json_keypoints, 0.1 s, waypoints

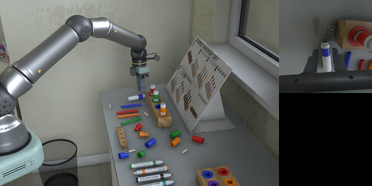R 699 61 45, -5 -13 -99, -33 -93 14, 29. Base. Camera -209 -1051 763, 56 69 -46, 77 -64 -2
{"arm": {"points": [704.5, 76.1, 164.3, 706.8, 83.4, 42.1, 690.8, 38.0, 48.8]}, "base": [0.0, 0.0, 0.000]}

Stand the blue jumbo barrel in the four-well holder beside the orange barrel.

{"arm": {"points": [704.4, 76.1, 149.3, 706.8, 83.4, 27.1, 690.8, 38.0, 33.8]}, "base": [-0.1, 0.1, 0.000]}
